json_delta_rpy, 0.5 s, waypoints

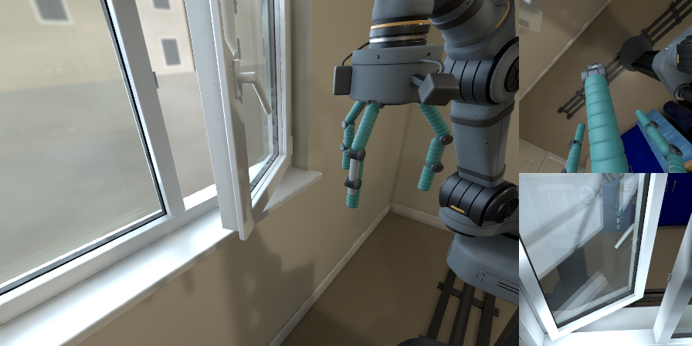R 275 410 1258, 0 0 -100, 0 -100 0, 128. Base. Camera 161 769 1459, 65 -62 -44, -72 -70 -6

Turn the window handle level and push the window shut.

{"arm": {"position": {"x": -0.2, "y": 0.1, "z": 45.7}}, "base": {"forward": 0.0, "left": -0.1, "turn_left": 0.0}}
